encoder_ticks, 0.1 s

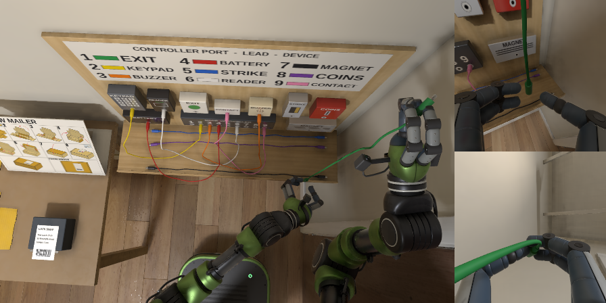R joints 20 36 135 31 -64 -20, 582 -294 806, 52 24 82, -85 7 52, 0, tips 0 -8 128, 12 4 130, -12 11 129. L joints -48 13 90 24 -44 78, 544 -261 181, 81 -31 -49, -42 -90 -12, 26, tips 0 22 130, 12 -21 130, -12 -21 130. Torso joints 691. Base. Camera 394 -37 1268, 22 3 -98, 5 -100 -2
2280,2453,3582,2396,1315,1823,0,0,-8,128,12,4,130,-12,11,129,1499,2200,3073,2318,1547,2941,26,0,22,130,12,-21,130,-12,-21,130,691,0,0,2048

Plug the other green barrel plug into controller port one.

2280,2453,3583,2396,1314,1823,0,0,0,124,12,2,128,-12,-8,114,1506,2225,3042,2324,1544,2929,26,0,22,130,12,-21,131,-12,-21,131,691,0,0,2048
